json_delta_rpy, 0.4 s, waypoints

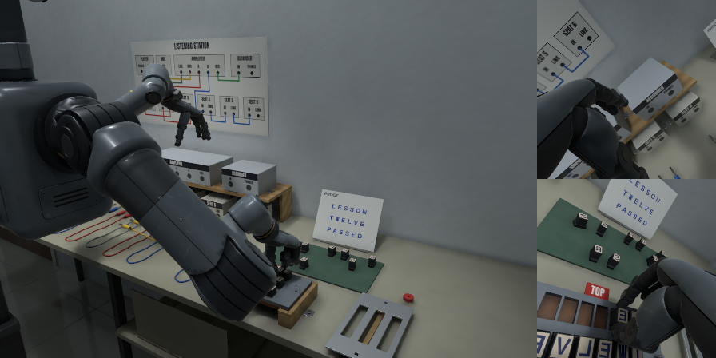R 483 -257 72, -1 0 -100, 97 -24 -1, 7, tips 17 29 123, 25 61 125, 6 44 67, -13 42 59. L 583 169 345, 0 0 -100, -100 0 0, 96, tips 17 13 122, 29 -106 123, 6 -107 125, -18 -107 121. Base. Camera -225 -776 607, 75 59 -31, 61 -79 -1

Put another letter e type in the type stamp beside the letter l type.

{"right": {"position": {"x": 1.1, "y": -0.1, "z": -0.5}, "rotation": {"roll": 0.0, "pitch": 0.1, "yaw": 0.0}, "grip": 0.09, "thumb": {"thumb_x": 0.0, "thumb_y": -1.0, "thumb_z": 0.0}, "index": {"index_x": 0.0, "index_y": 1.0, "index_z": 0.0}, "middle": {"middle_x": 0.0, "middle_y": 0.0, "middle_z": -0.1}, "ring": {"ring_x": 0.1, "ring_y": 0.0, "ring_z": -0.1}}, "left": {"position": {"x": -0.1, "y": -0.4, "z": 0.1}}, "base": {"forward": -0.1, "left": 0.0, "turn_left": 0.0}}
